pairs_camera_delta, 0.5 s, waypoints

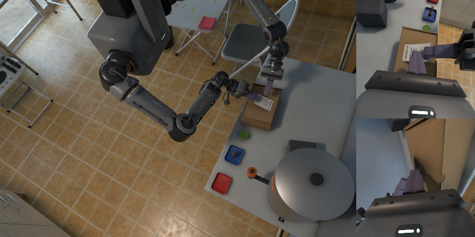R 390 -98 1206, 89 44 11, -24 24 94, 0. L 431 -125 1181, -14 93 34, -89 -27 37, 0. Base. Camera 1217, -22 -42 -88

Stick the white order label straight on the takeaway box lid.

R: position x=-3 y=+4 z=+16 rotation rx=+0.0 ry=-0.1 rz=-0.1 grip=-1 | L: position x=-3 y=+38 z=+19 rotation rx=+0.0 ry=+0.0 rz=-0.1 | base forward=+0 left=+0 turn_left=+0.0
